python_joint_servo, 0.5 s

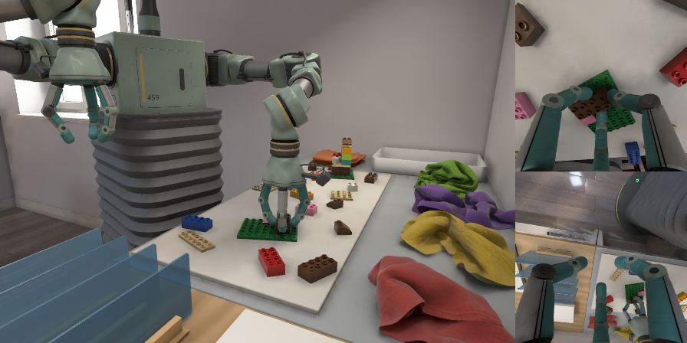R joints 91 63 -70 132 -124 133 112, 349 -288 239, 0 0 -100, 0 100 0, 47, tips 0 -31 146, 27 16 147, -27 16 147. L joints 88 8 -108 72 -110 86 -12, 553 21 40, -2 1 -100, 65 -76 -2, 28, tips 0 18 145, 21 -12 146, -21 -12 146. Torso joints 359. Base. Camera 1009 -462 317, -72 65 -24, 67 74 0
right.servo_j([1.587, 1.099, -1.215, 2.304, -2.171, 2.324, 1.955])
right.gripper.move(0.047)
right.move_thumb(0.000, -0.031, 0.146)
right.move_index(0.027, 0.016, 0.147)
right.move_middle(-0.027, 0.016, 0.147)
left.servo_j([1.542, 0.147, -1.890, 1.253, -1.928, 1.509, -0.201])
left.gripper.move(0.028)
left.move_thumb(0.000, 0.018, 0.145)
left.move_index(0.021, -0.012, 0.146)
left.move_middle(-0.021, -0.012, 0.146)
torso.move(0.359)
base.move(0.000, 0.000, 0.000)

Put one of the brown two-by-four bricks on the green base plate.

right.servo_j([1.587, 1.099, -1.214, 2.306, -2.170, 2.325, 1.956])
right.move_thumb(0.000, -0.032, 0.147)
left.servo_j([1.559, 0.154, -1.885, 1.271, -1.923, 1.519, -0.198])
left.gripper.move(0.038)
left.move_thumb(0.000, 0.023, 0.145)
left.move_index(0.025, -0.014, 0.146)
left.move_middle(-0.026, -0.015, 0.146)
